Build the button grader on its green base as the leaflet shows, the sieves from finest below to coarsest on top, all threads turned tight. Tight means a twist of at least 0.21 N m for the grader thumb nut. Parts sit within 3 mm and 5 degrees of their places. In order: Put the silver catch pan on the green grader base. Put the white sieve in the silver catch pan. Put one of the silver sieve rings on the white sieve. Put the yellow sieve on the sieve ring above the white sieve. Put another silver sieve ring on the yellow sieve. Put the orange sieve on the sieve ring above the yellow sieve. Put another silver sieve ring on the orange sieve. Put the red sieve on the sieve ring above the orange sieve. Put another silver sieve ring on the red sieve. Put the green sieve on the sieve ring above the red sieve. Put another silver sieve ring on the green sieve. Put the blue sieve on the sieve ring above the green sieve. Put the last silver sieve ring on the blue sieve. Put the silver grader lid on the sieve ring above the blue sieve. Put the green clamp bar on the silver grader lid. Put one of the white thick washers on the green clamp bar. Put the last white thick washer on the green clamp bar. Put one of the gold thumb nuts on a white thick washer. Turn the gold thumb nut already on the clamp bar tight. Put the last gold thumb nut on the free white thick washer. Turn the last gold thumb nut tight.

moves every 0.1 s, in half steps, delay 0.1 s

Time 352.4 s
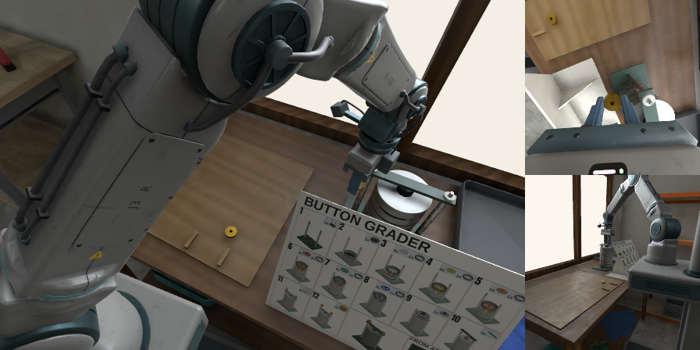C551 R553630350500600500562500578031e495523305

R589470485501460498500
R589468485501460498500
R588468487501460498500
R591470486500460500500
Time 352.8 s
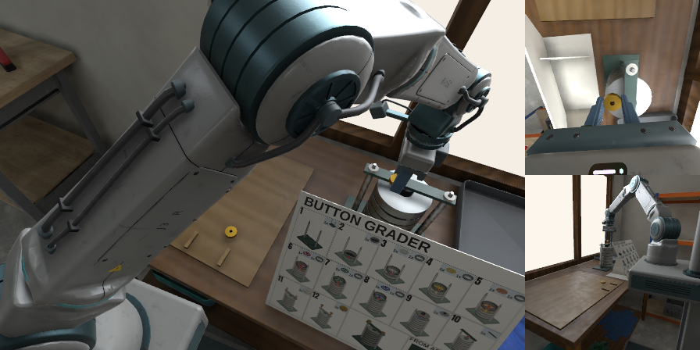C551 R571624347500600500538500593031e504530301

R591470486500462500500
R587472488500462500500
R580474489501464498500
R565482491499470497500
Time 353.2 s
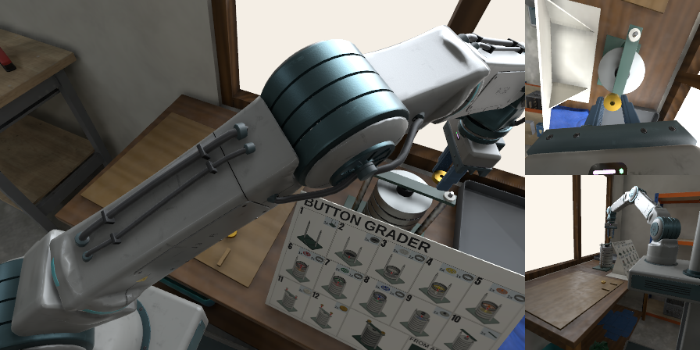C551 R590618345499600500511500599031e514542301

R545492492499480497500
R523498498500490500500
hold
hold
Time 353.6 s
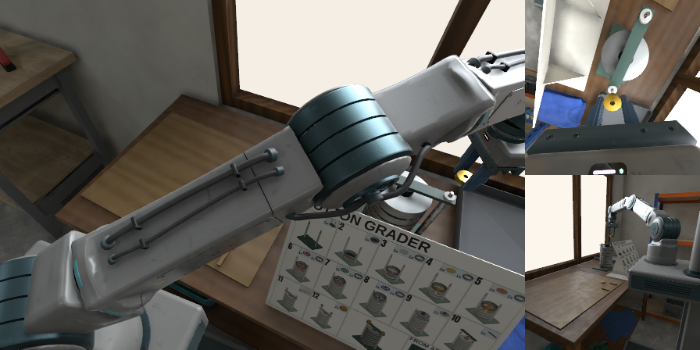C551 R598616343499600500499500600031e520554303

hold
hold
R501510498
R501522498
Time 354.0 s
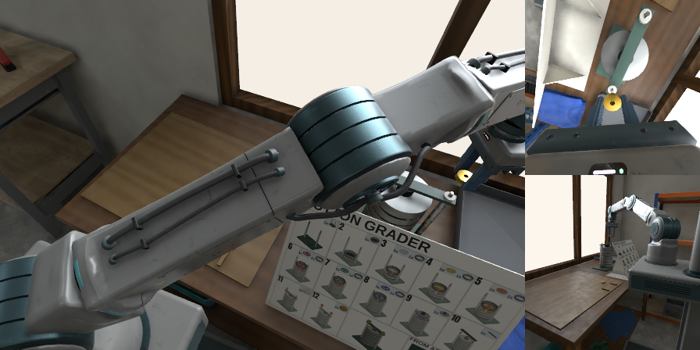C551 R598616344500600500499500600031e520554303

R501534498
R502538501
R503536499
R500530500
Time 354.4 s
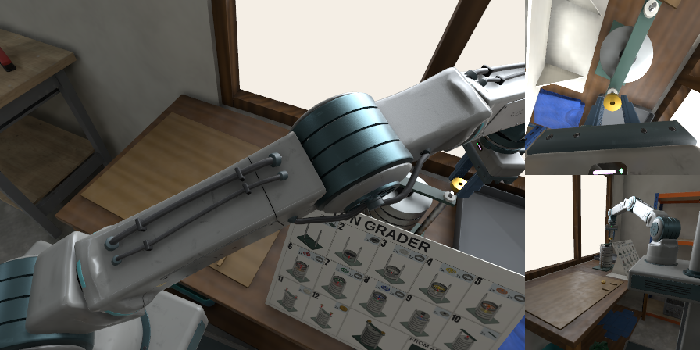C551 R598623343499600500499500600031e521556303

R500522500
R500516500500504500500
R500510500500524500500
R501508498500548500500
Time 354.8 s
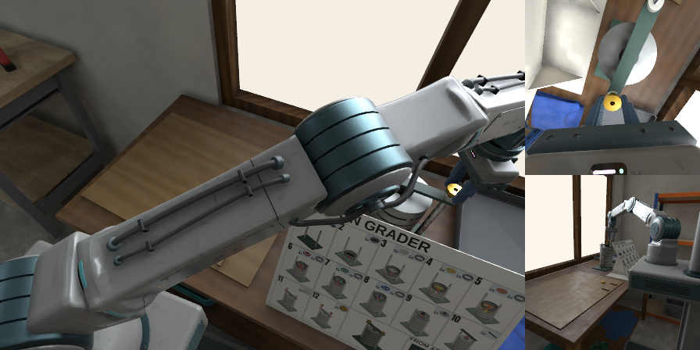C551 R598628343499600500501500600031e521557303

R501502498500580500500
R500502500500604500500
R500502500500618500500
R500502500500620500500
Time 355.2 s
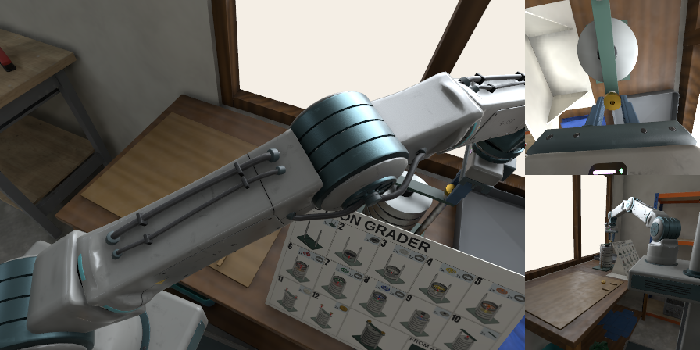C551 R598628343500600500557500582029e521557304

R500502500500620500500
R502502501500620500500
R502502501500622500500
R502502501500622500500
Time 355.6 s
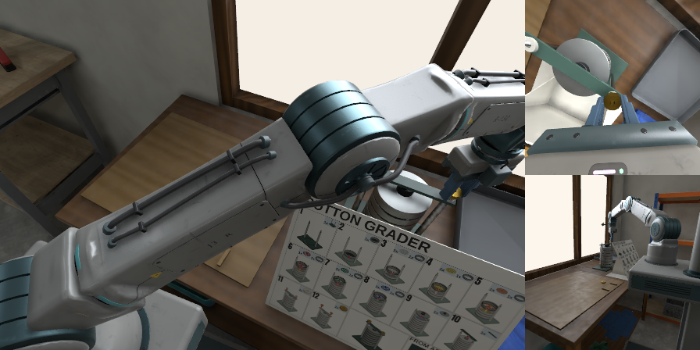C551 R598628343500600500599500512029e519556307

R503502502500620500500
R503502502500620500500
R503502502500620500500
R503502502500620500500
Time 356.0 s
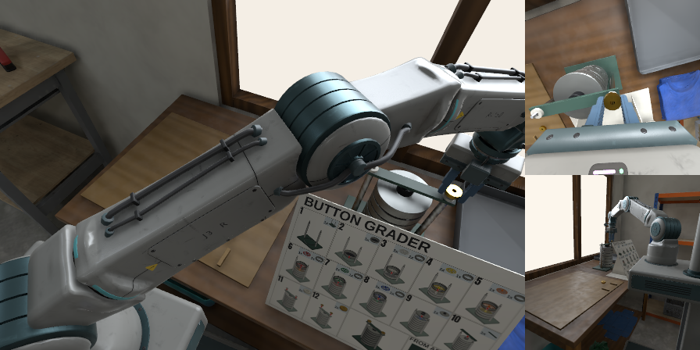C551 R597628343500600500575500433029e518555310

R505502503500622500500
R505502503501622498500
R506502501501620498500
R506502501501620498500
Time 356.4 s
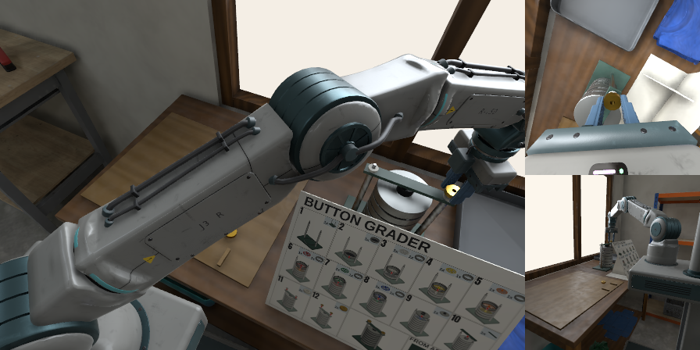C551 R597628343500600500499500400029e516556313

R506502501501620498500
R506502501500622500500
R504502500500620500500
R506502499501620498500
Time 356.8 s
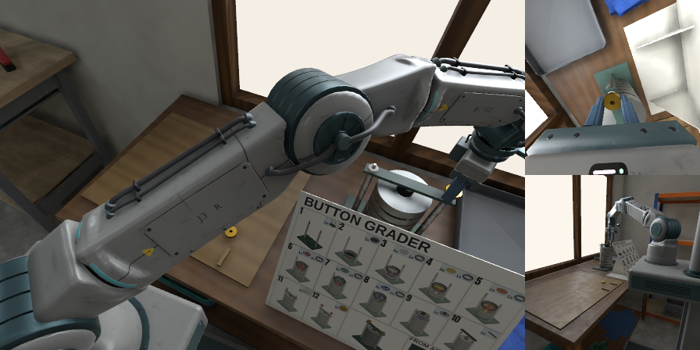C551 R597628344499600500425499434029e515557316

R506502499501620498500
R504502498500622500500
R504502498500622500500
R504502498498616499500
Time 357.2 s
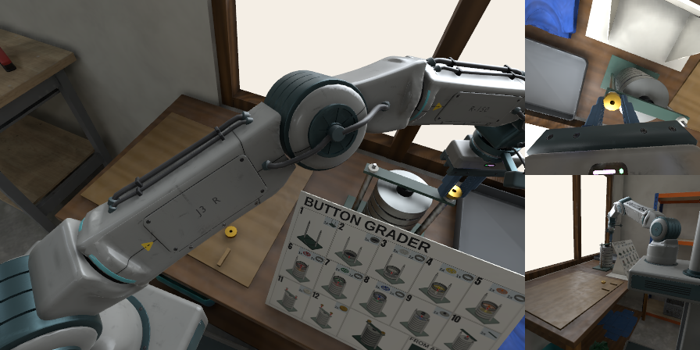C551 R598628344499600500401499513029e515558319

R501502498498596499500
R501502498500572500500
R501502498500540500500
hold
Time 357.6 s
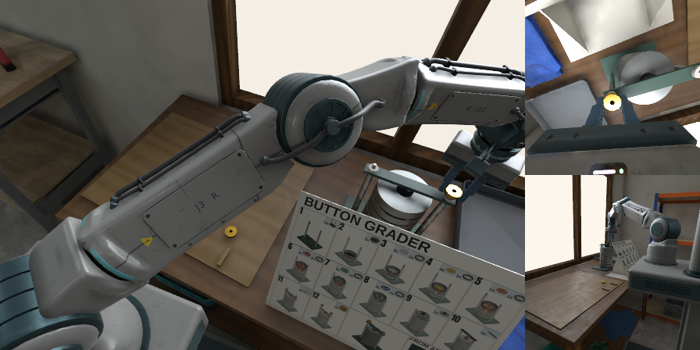C551 R598628344500600500427500568029e514560321

hold
hold
R501502498500500500514
hold
hold
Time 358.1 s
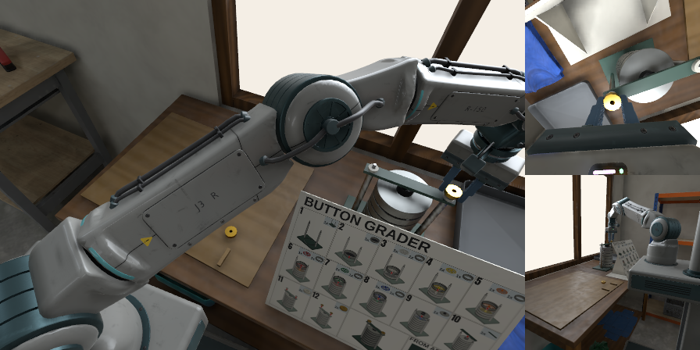C551 R598628344500600500428500570030e514560321

hold
R499498502500488500500
R499498502500464500500
R498500499500434500500
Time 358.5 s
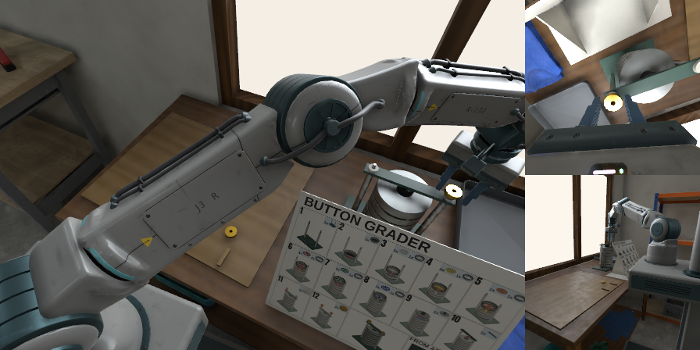C551 R598629344500600500427500568043e514560321

R498500499500406500500
R501500498498388499500
R500500500498380499500
R500500500500380500500
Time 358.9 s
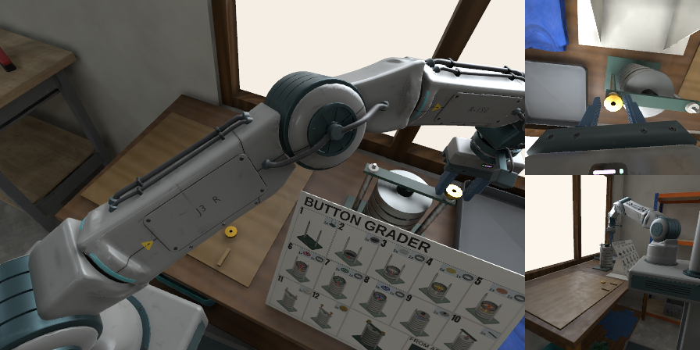C551 R598629343500600500401500515043e515559319

R498498499500380500500
R501498498500380500500
R500498500500380500500
R500500500500380500500
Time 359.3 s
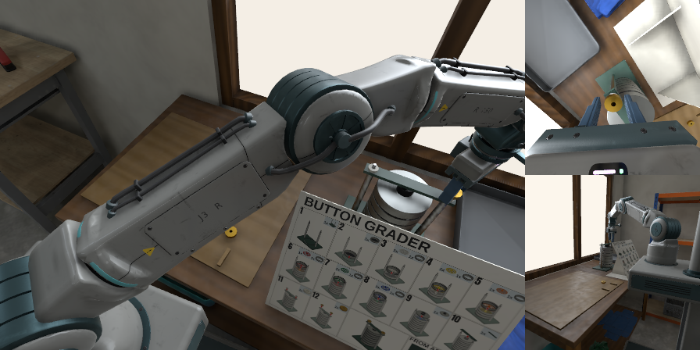C551 R598628344500600500423500436043e515557316

R498500499500380500500
R498500499498380499500
R500500500498380499500
R500500500500378500500
